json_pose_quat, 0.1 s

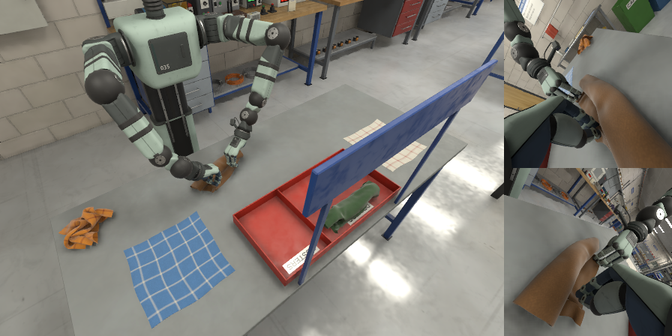R 469 -70 30, 3 7 -100, -25 97 6, 0, tips 10 39 102, 19 40 105, 2 43 106, -11 42 102. L 429 48 30, 7 -6 -100, -30 95 -8, 0, tips 12 -32 105, 18 -42 105, 4 -42 105, -11 -38 102. Base. Camera 1086 -309 770, -57 40 -72, 58 82 -1
{"right": {"position": [0.469, -0.070, 0.030], "rotation": [0.018, -0.124, 0.992, 0.032], "gripper": 0.000, "thumb": [0.010, 0.039, 0.102], "index": [0.019, 0.040, 0.105], "middle": [0.002, 0.043, 0.106], "ring": [-0.011, 0.042, 0.102]}, "left": {"position": [0.429, 0.048, 0.030], "rotation": [0.030, -0.152, 0.987, -0.035], "gripper": 0.000, "thumb": [0.012, -0.032, 0.105], "index": [0.018, -0.042, 0.105], "middle": [0.004, -0.042, 0.105], "ring": [-0.011, -0.038, 0.102]}, "base": [0.000, 0.000, 0.000]}

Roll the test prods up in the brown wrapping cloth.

{"right": {"position": [0.469, -0.071, 0.031], "rotation": [0.016, -0.124, 0.992, 0.027], "thumb": [0.010, 0.035, 0.102], "index": [0.020, 0.044, 0.106], "middle": [0.001, 0.046, 0.106], "ring": [-0.011, 0.045, 0.102]}, "left": {"position": [0.430, 0.048, 0.029], "thumb": [0.016, -0.063, 0.089], "index": [0.016, -0.024, 0.096], "middle": [0.004, -0.035, 0.101], "ring": [-0.011, -0.039, 0.102]}}
